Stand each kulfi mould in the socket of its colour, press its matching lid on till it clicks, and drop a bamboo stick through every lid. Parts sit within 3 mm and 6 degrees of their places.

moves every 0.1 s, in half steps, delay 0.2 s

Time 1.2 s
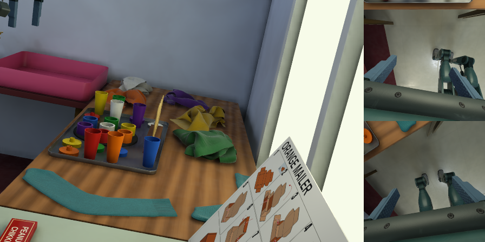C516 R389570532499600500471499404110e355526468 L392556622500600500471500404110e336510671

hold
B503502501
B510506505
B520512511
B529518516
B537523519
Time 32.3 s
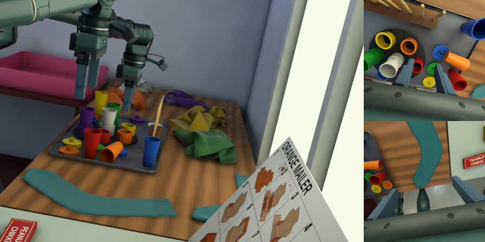C516 R457570515499600500495500400110e414532458 L476598601500600500495500400042e444548669

L491496485500500500513
L481492468
L469498445
L459506428
L451514416
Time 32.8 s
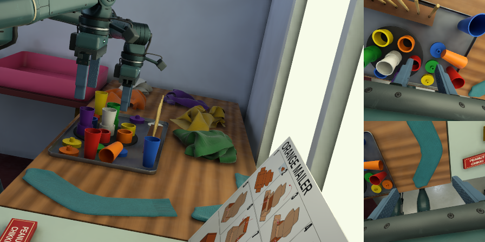C516 R457570515499600500495500400110e414532458 L473597596500600500495500400054e446548665

L450518413
L455520422
L462522436
L475520457e505506463
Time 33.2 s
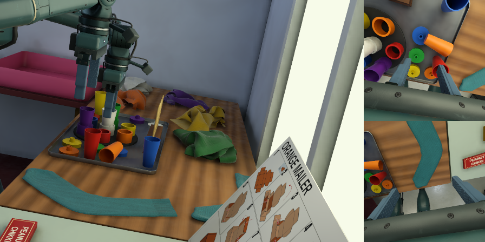C516 R457570515499600500495500400110e414532458 L463601578500600500495500400055e450552650

L486516477
L495508491
hold
L500500500
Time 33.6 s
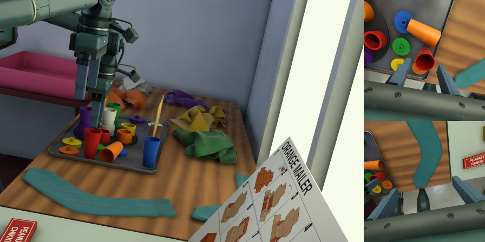C516 R457570515499600500495500400110e414532458 L458604570500600500495500400055e450553645

hold
L500502500
L500512500
L499522502
L499528502
L499530502
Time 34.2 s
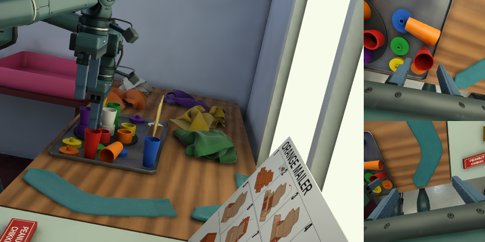C516 R457570515499600500495500400110e414532458 L458606569500600500495500400055e450554645

L500524500
L500514500
L500506500
hold
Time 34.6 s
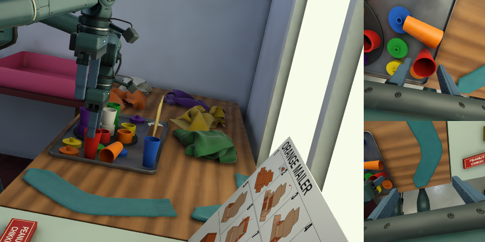C516 R457570515499600500495500400110e414532458 L458612570500600500495500400055e449557645

hold
L500500500500500500487
hold
hold
hold
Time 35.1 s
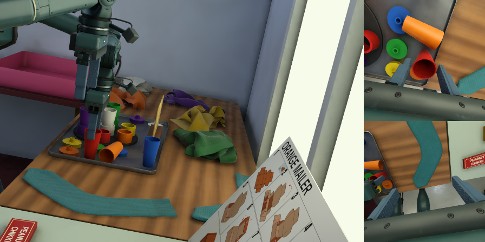C516 R457570515499600500495500400110e414532458 L458612570500600500495500400050e449557645

L500498500
L499484502
L501470509
L504462532
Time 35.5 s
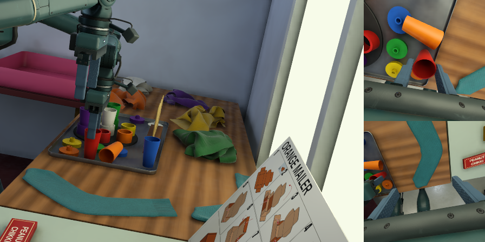C516 R457570515499600500495500400110e414532458 L458611570500600500495500400044e449556645

L507462555
L508468573
L509474580
L508478584e478478577
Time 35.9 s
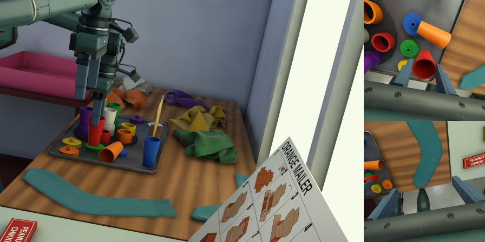C516 R457570515499600500495500400110e414532458 L459603581500600500495500400044e448553656

L508484584
L508490577
L507496564
L505502544
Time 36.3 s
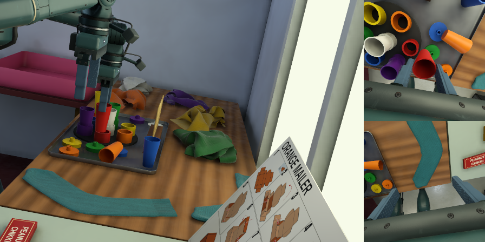C516 R457570515499600500495500400110e414532458 L461599599500600500495500400044e442549672

L502506525
hold
L501502503
hold
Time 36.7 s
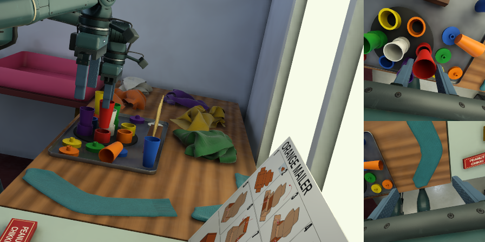C516 R457570515499600500495500400110e414532458 L461600605500600500495500400044e439549678

hold
L500512500
L501526498
L501540498
L500546500
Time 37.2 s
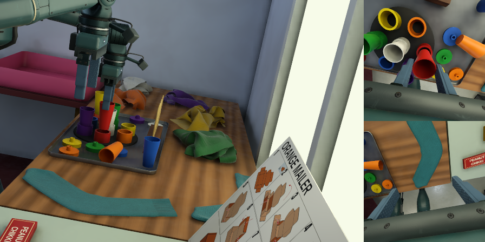C516 R457570515499600500495500400110e414532458 L462603605500600500495500400044e439551677

L499536502
L500522500
L500510500
L500504500
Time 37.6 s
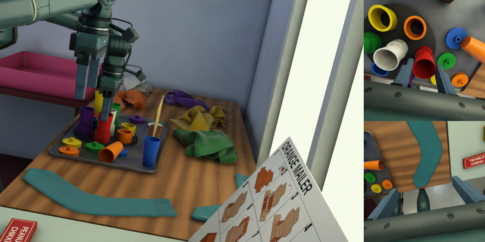C516 R457570515499600500495500400110e414532458 L462611605500600500495500400044e438554677

hold
hold
R496500485 L502500501500500500514
R492500468 L502496501
R486500451 L500478500
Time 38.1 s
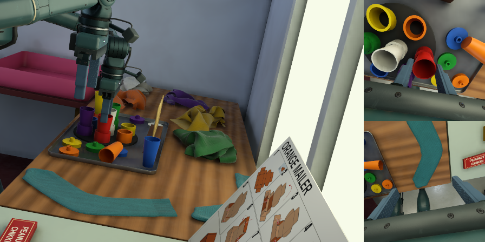C516 R457570514499600500495500400110e413532457 L462611605500600500495500400046e438554677

R484500436 L499460497501498498500
R481500427 L502458490504490495500
R480500420 L504464480507480490500
R480500420 L504476469509474489500e525482461
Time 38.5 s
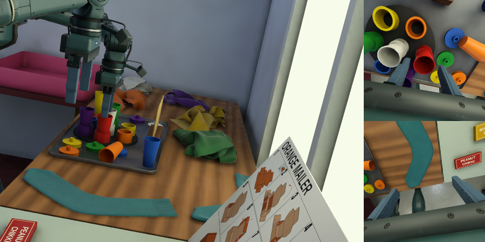C516 R453570501499600500495500400110e402533451 L462604604502600501498501400058e439552676

R480500424 L507486459511470485500
R483500434 L508496451511468485500
R486500442 L509502447511468485500
R491500459 L509508449512468483500
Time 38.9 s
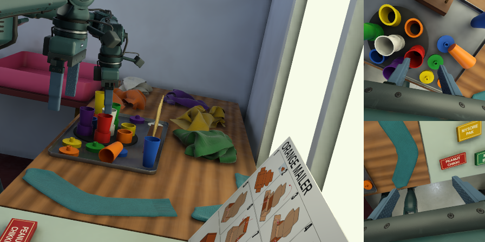C516 R449570485499600500495500400110e389534446 L463601596511599510521507402058e445549665

R495500476 L508510451512468483500e523488425
R498500488 L508510451511468485500e521468424
L508508451511470485500e517464420
L508510451511470485500e510472420
